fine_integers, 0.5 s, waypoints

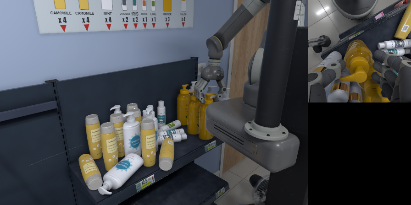R 507 -132 234, 2 8 -100, 27 96 8, 63, tips 0 -44 176, 30 41 178, 0 42 178, -30 42 178. Base. Camera -368 568 601, 86 -38 -33, -41 -91 -3
50709,-13198,23442,4354,30986,1296,6265,0,-4419,17576,3034,4132,17798,0,4176,17837,-3034,4173,17804,0,0,0

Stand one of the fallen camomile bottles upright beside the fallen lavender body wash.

49515,-12419,25765,4819,30791,1586,6190,0,-4371,17570,3034,4110,17809,0,4144,17848,-3034,4229,17776,0,0,10
